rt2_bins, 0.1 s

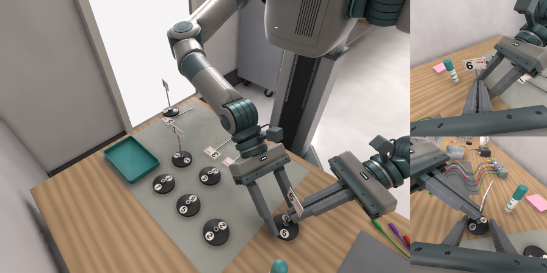R 655 343 19, 20 74 -65, 97 -26 0, 59. L 645 354 54, 76 -44 -47, -50 -86 0, 3. Camera 937 406 524, -48 -54 -69, -72 70 -4

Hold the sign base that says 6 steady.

0 128 128 128 128 128 128 157 128 128 128 128 128 128 255
